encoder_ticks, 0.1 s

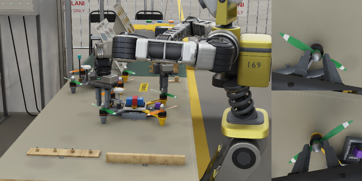R joints 88 58 -97 136 -97 85 -131, 301 -188 81, 0 0 -100, -49 87 0, 29. L joints 97 21 -106 83 -82 77 132, 491 76 82, 0 0 -100, 95 -32 0, 29. Torso joints 421. Base. Camera -35 1641 619, 23 -93 -28, -97 -25 0
3052,2709,947,3597,948,3015,560,29,3146,2285,839,2991,1113,2926,3545,29,421,0,0,2048

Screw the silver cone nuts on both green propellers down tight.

3064,2710,940,3599,955,3013,269,0,3159,2282,824,2990,1127,2918,3844,0,420,0,0,2048
